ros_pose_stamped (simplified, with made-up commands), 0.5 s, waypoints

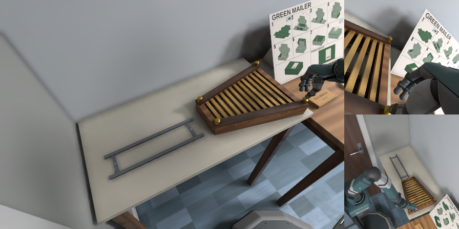R 430 -246 89, 0 0 -100, 82 -58 0, 18, tips 15 30 124, 24 64 125, 6 63 125. Base. Camera 222 357 594, 58 -25 -78, -49 -87 -9
pose: {position: {x: 0.4304, y: -0.2460, z: 0.0887}, orientation: {x: 0.888, y: 0.459, z: -0.001, w: 0.000}}
gripper: {position: 0.0182}
thumb: {thumb_x: 0.0151, thumb_y: 0.0301, thumb_z: 0.1245}
index: {index_x: 0.0243, index_y: 0.0635, index_z: 0.1254}
middle: {middle_x: 0.0064, middle_y: 0.0631, middle_z: 0.1253}
base: {forward: 0.0000, left: 0.0000, turn_left: 0.000}

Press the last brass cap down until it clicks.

pose: {position: {x: 0.4312, y: -0.2469, z: 0.0692}, orientation: {x: 0.888, y: 0.460, z: 0.003, w: -0.003}}
gripper: {position: 0.0179}
thumb: {thumb_x: 0.0150, thumb_y: 0.0302, thumb_z: 0.1244}
index: {index_x: 0.0243, index_y: 0.0636, index_z: 0.1254}
middle: {middle_x: 0.0063, middle_y: 0.0626, middle_z: 0.1253}
base: {forward: 0.0001, left: 0.0000, turn_left: -0.001}
